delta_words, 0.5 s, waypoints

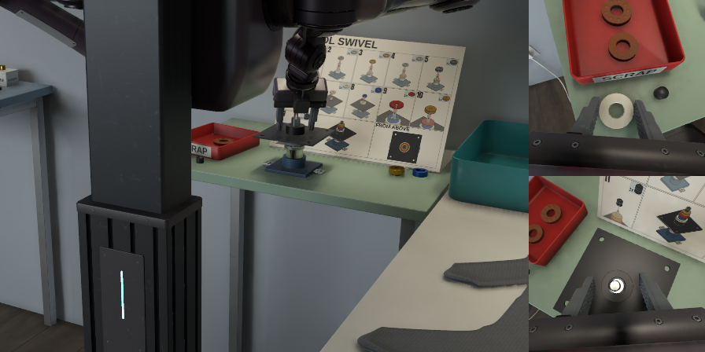R 81 456 1730, -5 85 52, 100 0 9, 60. L -196 540 1787, 39 85 34, 67 -1 -75, 47. Base. Camera 560, 1 32 95, 100 -3 0

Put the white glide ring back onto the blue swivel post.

R right 30 up 25 near 35 cw 8 L right 35 up 70 near 8 tipaway 0 close 8 B500500500
